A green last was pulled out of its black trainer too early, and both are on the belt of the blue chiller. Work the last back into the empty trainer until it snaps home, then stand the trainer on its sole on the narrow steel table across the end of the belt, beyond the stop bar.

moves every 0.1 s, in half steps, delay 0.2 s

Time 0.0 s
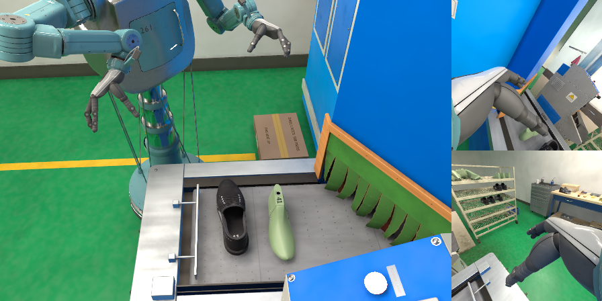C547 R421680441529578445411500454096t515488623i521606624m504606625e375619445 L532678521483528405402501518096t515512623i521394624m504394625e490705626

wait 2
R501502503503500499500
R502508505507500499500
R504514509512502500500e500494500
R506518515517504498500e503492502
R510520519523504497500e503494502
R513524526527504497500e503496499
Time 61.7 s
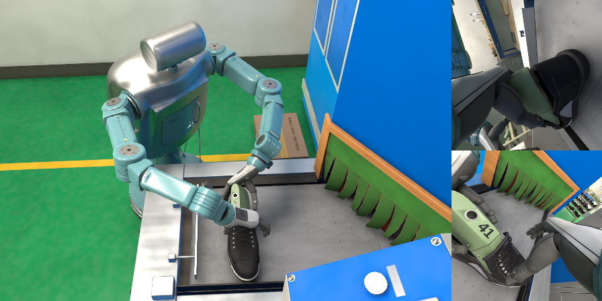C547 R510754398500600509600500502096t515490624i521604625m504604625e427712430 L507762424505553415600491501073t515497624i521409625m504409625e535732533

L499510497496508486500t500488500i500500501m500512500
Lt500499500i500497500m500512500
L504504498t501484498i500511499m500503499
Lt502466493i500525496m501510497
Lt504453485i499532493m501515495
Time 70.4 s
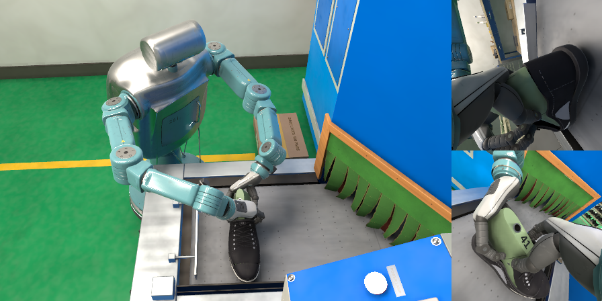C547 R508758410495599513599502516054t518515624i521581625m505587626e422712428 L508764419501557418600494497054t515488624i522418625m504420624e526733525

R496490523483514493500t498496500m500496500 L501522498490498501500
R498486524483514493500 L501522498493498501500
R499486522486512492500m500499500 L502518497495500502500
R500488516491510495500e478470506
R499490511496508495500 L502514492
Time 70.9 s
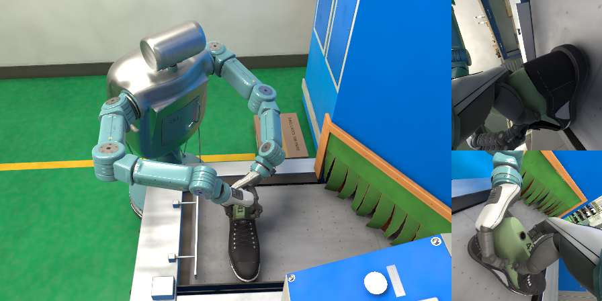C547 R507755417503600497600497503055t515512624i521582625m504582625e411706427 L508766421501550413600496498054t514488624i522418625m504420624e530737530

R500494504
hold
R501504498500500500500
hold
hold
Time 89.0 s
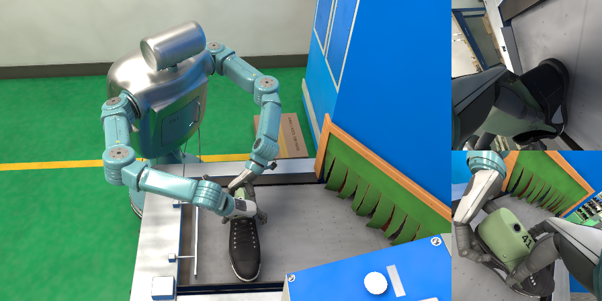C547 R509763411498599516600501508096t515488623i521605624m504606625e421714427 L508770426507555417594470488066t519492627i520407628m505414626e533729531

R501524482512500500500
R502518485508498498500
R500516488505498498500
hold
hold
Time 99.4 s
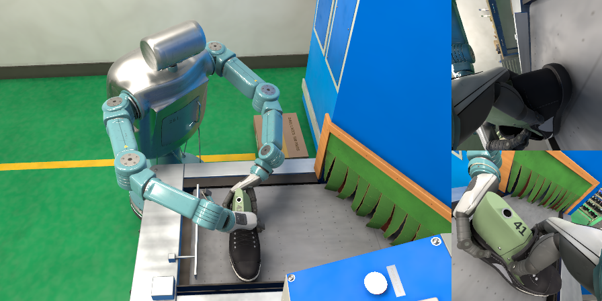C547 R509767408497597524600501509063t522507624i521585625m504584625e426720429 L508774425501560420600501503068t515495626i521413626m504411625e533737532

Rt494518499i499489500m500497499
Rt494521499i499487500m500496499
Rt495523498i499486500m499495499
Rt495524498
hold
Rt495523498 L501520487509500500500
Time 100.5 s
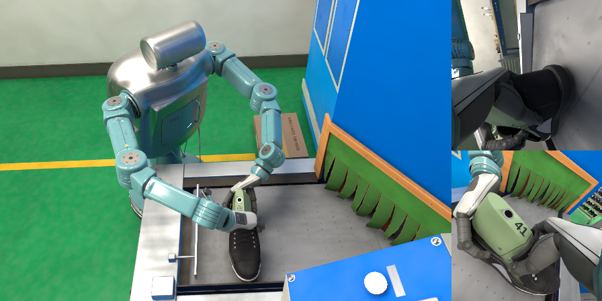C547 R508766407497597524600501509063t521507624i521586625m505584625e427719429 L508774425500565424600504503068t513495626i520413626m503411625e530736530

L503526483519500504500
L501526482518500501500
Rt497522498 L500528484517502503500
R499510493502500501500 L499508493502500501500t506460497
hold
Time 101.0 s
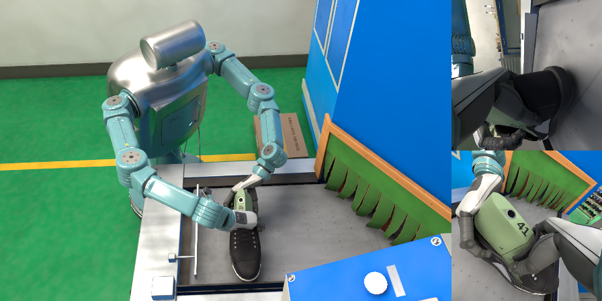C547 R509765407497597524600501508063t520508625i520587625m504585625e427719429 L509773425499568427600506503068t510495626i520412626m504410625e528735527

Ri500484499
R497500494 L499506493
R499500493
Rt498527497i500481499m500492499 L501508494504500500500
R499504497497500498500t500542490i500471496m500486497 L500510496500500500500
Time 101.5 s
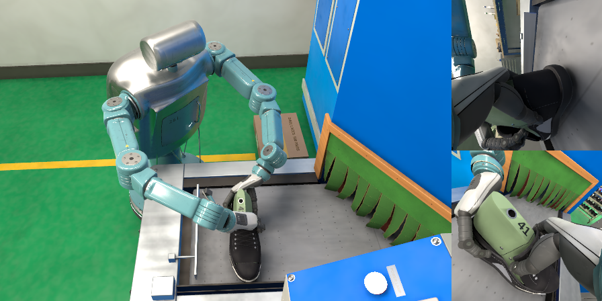C547 R509766407496597524600502508062t520508624i521586625m504585625e427719429 L509773425499567426600505504068t513495626i520412626m504410625e530735529

R501506498t500545489i499469495 L498514496497500498500
R500506500494500499500 L498516496498500496500
R500508500 L498518496498502495500
R500506496497500498500t501543490 L498518496498500495500
R501504494497498501500 L498516495499500493500
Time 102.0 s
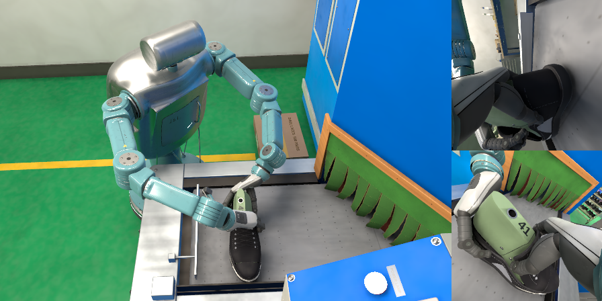C547 R508767408496598521600502508059t520510624i521585624m505584625e425719428 L508774425500563423600503503068t515495627i520412626m504411625e531737530

R503502490498496503500 L498516495503500490500
R504500489500494504500 L497514494503500490500t500461496
R504500489499492506500 L497514494503498490500
R506500490500492509500 L498516495504498489500
R505498491500494509500 Lt498461496
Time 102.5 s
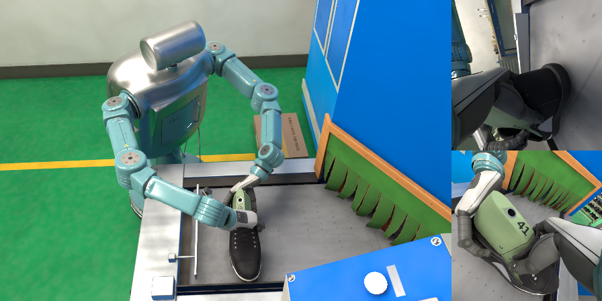C547 R508767408494598519599504514060t524509624i521584624m505583624e428719429 L508774425503562422600498503068t516494627i519411625m503411625e532737531

R505498491500496509500
L498516495504498493500t496461496
hold
Lt495461496i502530496m502516498
R502500492498498508500
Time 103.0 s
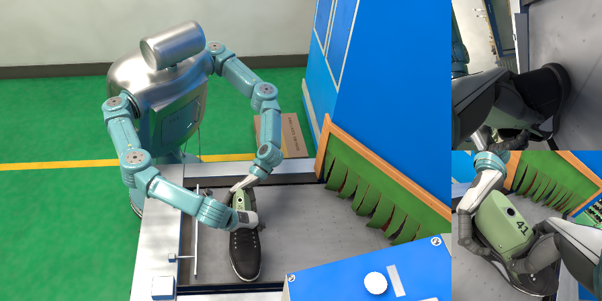C547 R509767407493598519599504516059t526509624i521584624m505583624e430719430 L508774425504563422600497502068t517494627i519412625m503412625e532736530

Lt494461496
hold
R505500491 Lt493461496
R505506491 L501516494502498492500
R504510493 L501514494t492460495
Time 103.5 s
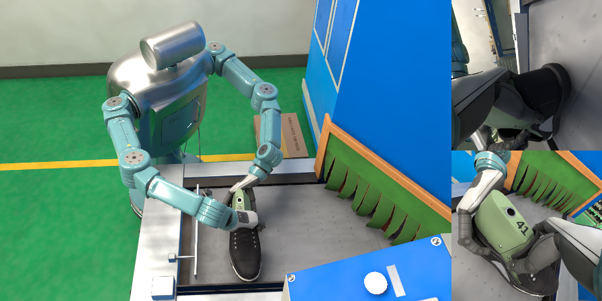C547 R508767407493598519599504516059t526509624i521584624m505583624e430719430 L508774425504563422600497502068t516495627i519412625m503412625e532736531

R502516492 L499512493503498490500
R504520493495498509500 L498510495
R504526493 L498508495500498491500t491461495
R503530495493500508500
R503532495493500508500 L498508495500498491500t490461495m503516498
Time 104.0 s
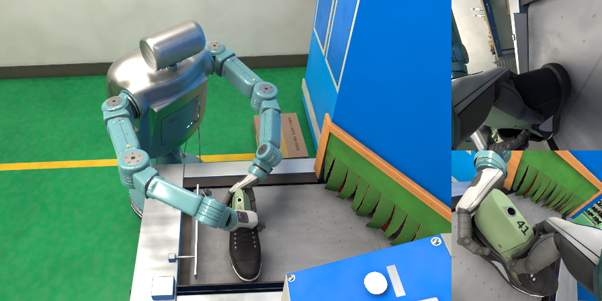C547 R509767407494598517599503517059t526509624i521584624m505582624e429720429 L508774425505562422600496503068t516494627i519412625m503411625e532736531

R501534494 L498506495498498492500
Lt489461495
R501534494498500508500
hold
Lt488461495
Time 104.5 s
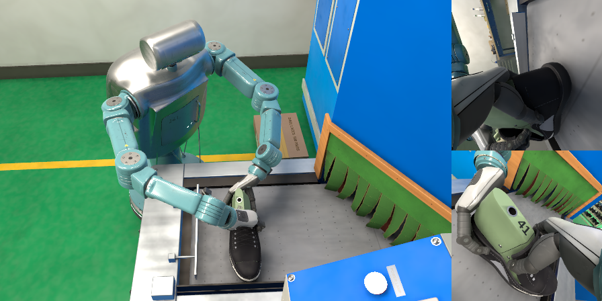C547 R509767408495599515599503516059t526509624i521583624m505582624e427719429 L508775425505560420600496503068t516494627i520411625m504411625e533737532

R502532492
R505524491499498511500 L498506495503500490500
R506516490499496511500 L499508493505500491500
R509510489498496512500 L498508492507500492500
R511504488497496517500 L498510492507500495500
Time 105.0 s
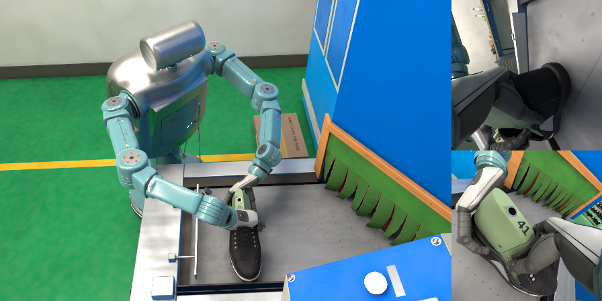C547 R509767407494599515598504518059t527509624i521583624m505582624e428719429 L508775425504561421600496503068t514495627i519411625m504411625e532737531

R514502487497494521500 L496512491508500498500
R511500488496494523500 L494516490508500498500
R510502490497496521500 L492520491508500498500t504460496m500517497
R506504494496496519500e605506574 L490522490507500495500
R501506498t490547489i499472496e576506557 L487526490507500495500
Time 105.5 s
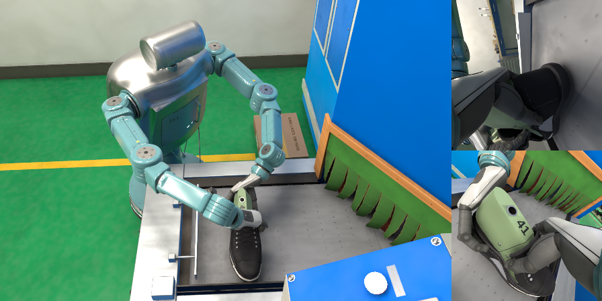C547 R510766406485598514597512522060t531507624i522583624m505581624e442719436 L509773425501563423600502503069t512495626i519412625m504412625e531737530

R497506501497498514500e533498530 L486528492507498495500
hold
hold
hold
R498510496494502510500e460486468 L489528491504498493500
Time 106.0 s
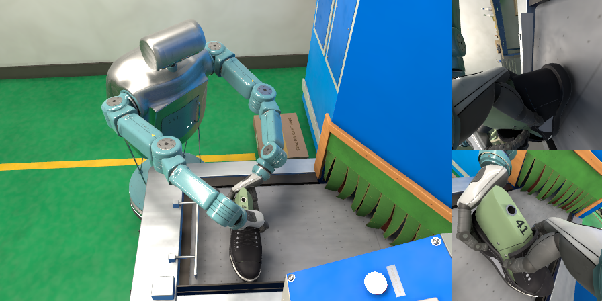C547 R511766406483598513596514523060t533506623i523583625m505580624e452721443 L509773425500564424600503502068t514496626i519413625m503412625e530737529

R493512501494504506500e414478437 L488526493501498494500
R485516506495504502500 L486528492500498491500
R490516506494504503500 L492524493498498492500
R495516504494504503500 L498518495497498494500
R496520502491502504500 L500516496494498494500
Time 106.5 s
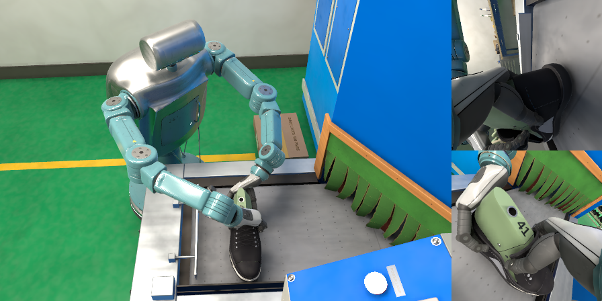C547 R509766407489599509598509518060t527507624i522583625m504581624e432717431 L508774425502562422600500502068t514496626i519413625m504413625e531737531

R498520503490500506500 L500514496492498493500e511502509
R499522502490498510500t497545489m500488498 L502514497492500493500e509500508
R502522501492496514500 L501514498494500494500e508502507
R503524502496496516500 L501514498496498495500e503504506
R503524502498496520500t499544489i498470495 L502514497498498496500t500459497m500515498
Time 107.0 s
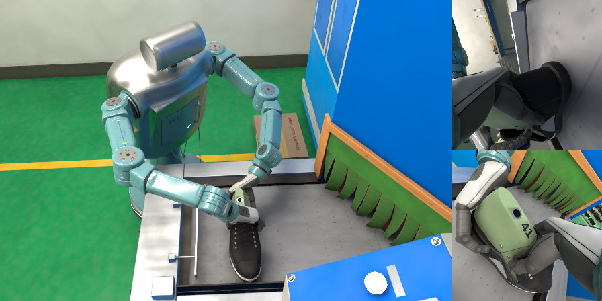C547 R509767408491600503598509517059t525509624i522584625m504582624e426715429 L507774425504557418600497502068t516496626i520413625m504413625e534738533

R503524502499496522500t495545489i499471495m500489498 L502514497498498495500
R503526502497496521500 L499514497
L498516496
R500526500498498520500 Lt498460496i501530496
hold
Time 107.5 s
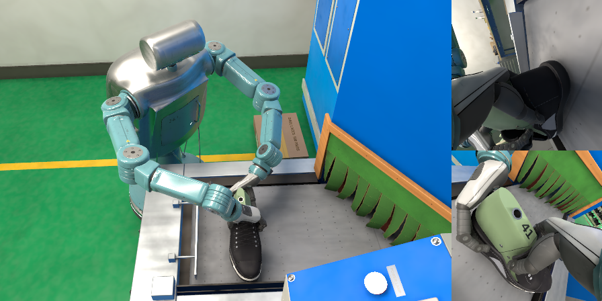C547 R509766408487599502598512518059t525509624i521584624m504582624e429715430 L508774425504555417600496502068t517495627i519412625m504412625e534738533

hold
R499520502499496511500 Lt497461496m501516497
R500514504499494506500
R502510505500490504500
R505504507500486504500 Lt496461496
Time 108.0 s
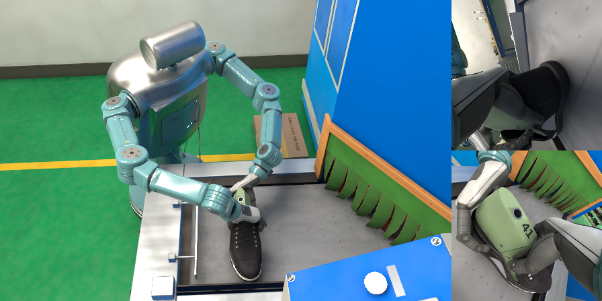C547 R509766408490599503598510519059t525509624i521584624m504582624e427715429 L508774425504556417600496502068t516495626i519412625m503412625e534738533

R508504507499486506500
R511504509498488508500
hold
hold
hold
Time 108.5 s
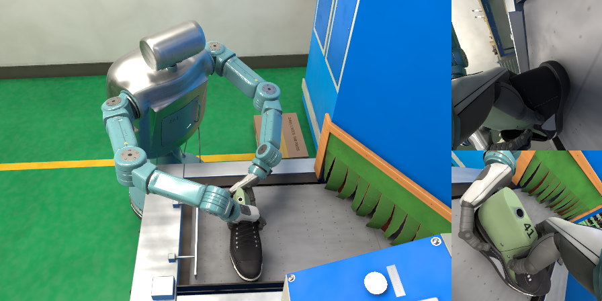C547 R509766408491600501597508524058t526510624i520584624m503582624e427716429 L508774425505556417600496503068t516495627i518412625m503413625e534738534

R508504507502492508500 L498514496499502493500t495460496
R509502505 L496516495500506491500
R510502503501490507500 L496516495500508491500
R510500503 L494516494501508489500t492460496
R511500501499490506500 L492516493503508490500
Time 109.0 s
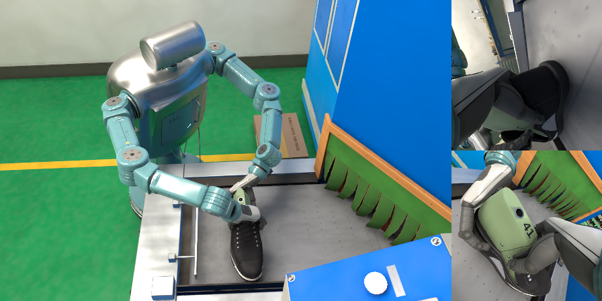C547 R510766408491600501596508526058t527510623i520584624m503581624e429716430 L508774425504555417600494501068t517495627i518412625m503413625e534738533

R511500501t491544489 L490518494503510490500
R512500502501492507500 Lt500459497
Rt492544489
hold
hold
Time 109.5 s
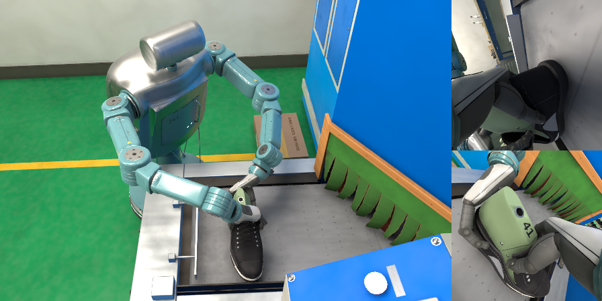C547 R510766408491600501595509529057t529510623i520583624m503581624e430717430 L508774425503555416600492498068t520496627i517412625m503414625e533738533

R511496501500496509500 L491520492504504493500
R509492500500498512500 L491520492502504492500
R510486503 L492520491502502492500
R509480505500496512500 L492522491
R509478508499496513500 L492522491503502490500
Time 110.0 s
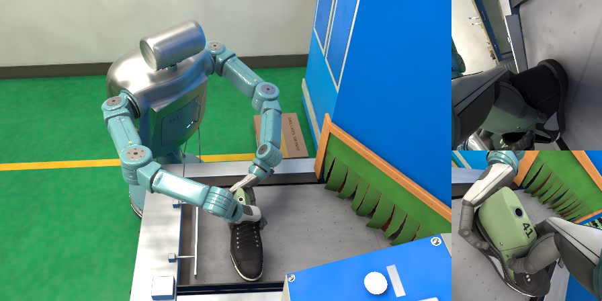C547 R510766408489599501595510528058t529510623i520584625m504581624e431716431 L508774425504554416600491498068t522496627i517412625m503414625e533737532

R513480510498496515500 L494522490
R513480510500496512500 L494524490
R511482509 L494524490504500493500
hold
hold
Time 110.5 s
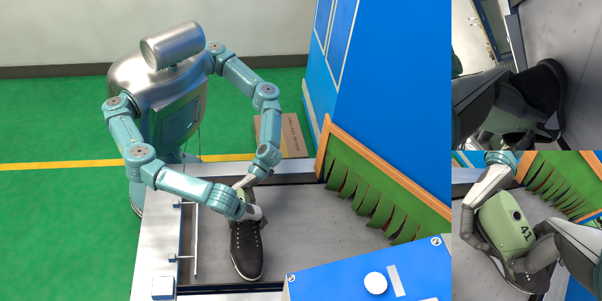C547 R510765408484599501595515527058t529510624i519584625m503582625e433715432 L508774425504554416599490498068t523496627i517412625m503414625e533737532

R509488505501498503500t494534494i501478497m501492498 L493522492503498495500
R505494503503500499500t497512500i500493500m500497500 L495520493502496497500
R502498501501502498500t500499500i500501500m500501500 L495518493503496499500
R501502498502504497500t500499500i500501500 L497516494502494501500
R499508497502506497500t501500500i500502500m499503500e487496495 L498512495501494503500
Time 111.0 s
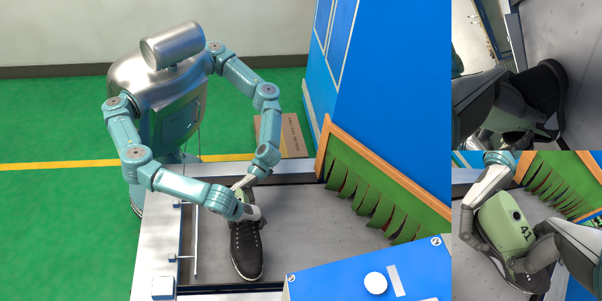C547 R509765408487599501596512525061t529507624i519584625m504581625e430716430 L507774425505554416600491500068t521495627i518412625m503413625e534738533

R498510496503506495500t500501500i500503500m499503500 L500510496499494502500
R498508499t498497500i500506500m499506500 Lt501460496
R499506502t491492500i501510500m500513500
R501502503500500500500t489491500m501513500
Rt490496500i501504500m501506500 L502508497t503460496
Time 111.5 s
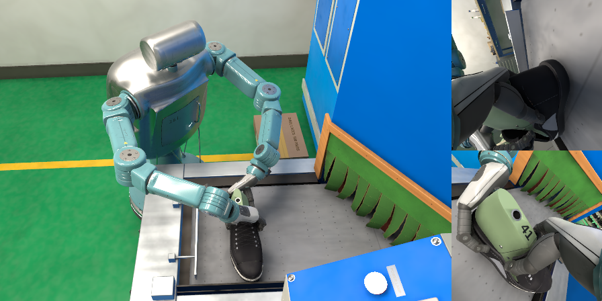C547 R509767408491600503597508522074t527502624i519591625m503590625e426716429 L507774425506554416600493503068t518495627i519412625m505412625e535738534

Rt494500500i501500500m501500500
R500502500t497502501
Rt498501501
Lt504460496
hold
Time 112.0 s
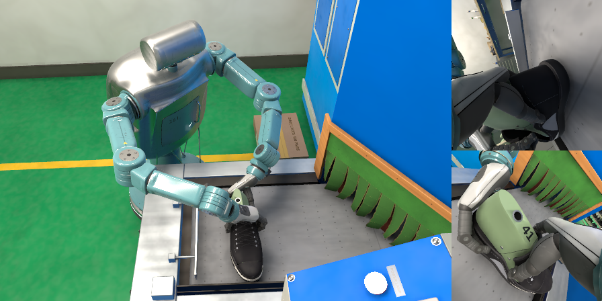C547 R509767408491600503597508522082t516498624i521595625m504596625e426715429 L507774425506554416600493503068t519495627i519412625m505412625e534738534

hold
R500502500
R499500502 Lt505460496m499516497
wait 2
R501502498
hold
R501498507498502499500t500505500i500493501m500494501 Lt506460496i500530496
R496490523494506494500t500510500i500487501m500488501 L502510497
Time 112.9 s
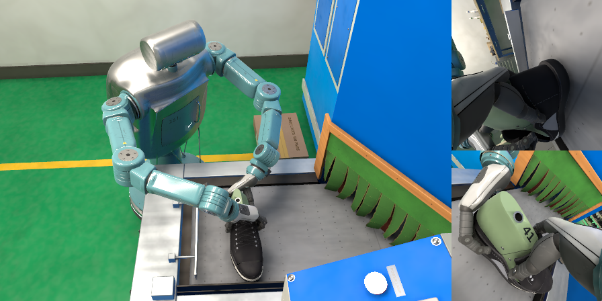C547 R509767409491600503597508522082t515499625i521595625m504595625e426715429 L507774425507554416600492503068t520495627i519412625m504412625e534738533

R493484533490510490500t500511500i500487500m500488500 L500510496
R493478537489510487500t500499500i500502500m500501500 L499510497500500500500
R492474535489510487500t500509500i500497500m500500499 L499510497
R489464531488512484500t501529496i500482498m500491498e450464499
R489458528488512481500t503546489i500469494m500482497e451462502
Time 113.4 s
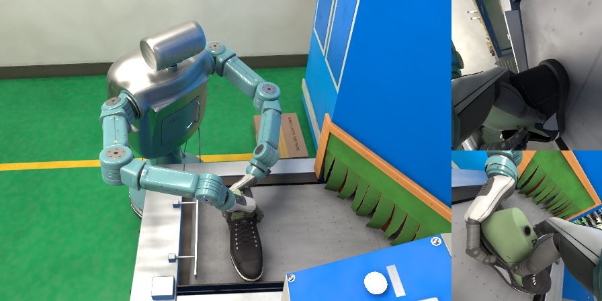C547 R508763416499600495599502515065t515506625i521586626m504587626e414710427 L507774424506554416600491502068t520495627i518412625m504413625e534737533

R488454525488512481500t504541487i500473493m500483497e451464505 Lt506459496
R493462524491508483500t501492500i500505500m500503501e468474505
R500474516t502487500i500507500m500508502
Rt503483501i500510501m500509502
Rt501491501i500504501m500503501
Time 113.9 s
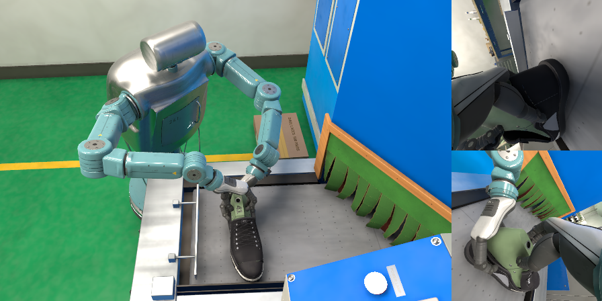C547 R505753422513598485599488506038t514522624i521574625m504575624e404702427 L507774424507554416600491502068t521495627i518412625m504413625e534737533

R501502498t500499500
R498500499t499511500i500493500m500494500
Rt499514500i500488500m500488500
Rt500512500i500488500m500487500
Rt500511500i500487500m500487500
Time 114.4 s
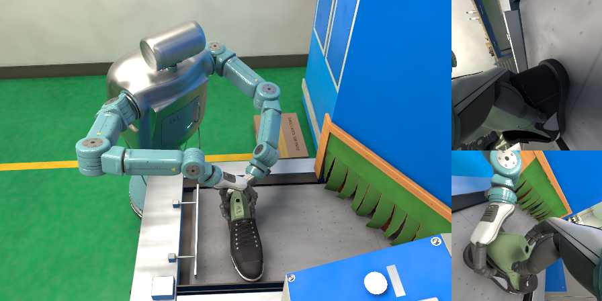C547 R505752422513598485599488506043t515518624i521576626m504576626e404702427 L507774424507554416600491502068t521495627i518412625m504413625e534737533

Rt500504500i500486499m500487499
Rt501507498i500493498m500497498
Rt502525492i499483494m500494496
Rt505541483i499475489m500489494
Rt505544480i499471487m501486494 Lt507459496
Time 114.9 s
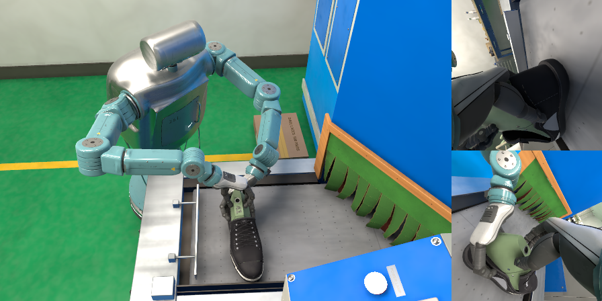C547 R505752422513598485599488506030t515523624i521568626m504567625e404702427 L506774424507554416600491502068t521495627i518412625m504413625e534737533

Rt505544479i498468486m501484493
hold
Rm500483493
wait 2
R502500501501500503500 L500512496
R504496500502500505500 L498514495501500498500
R506492501502500505500 L497516494502500497500
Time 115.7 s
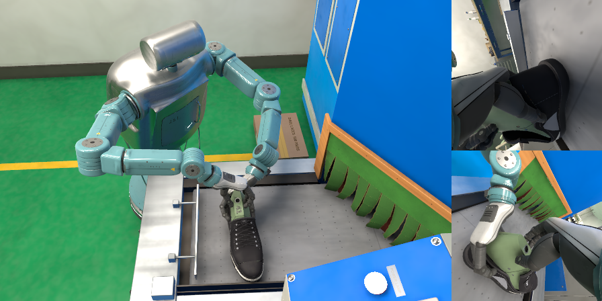C547 R505752422512598485599489505027t515525624i523568626m504567625e404702428 L506774424507554416600490502068t522495627i518412625m504413625e534737533

R507490504502498504500 L496518491502500497500
R507486504502498504500 Lt495460496m501515498
R509482505502500504500 L498518492500498500500
R510480506502500504500t506545479m501485494
R510476506501500503500
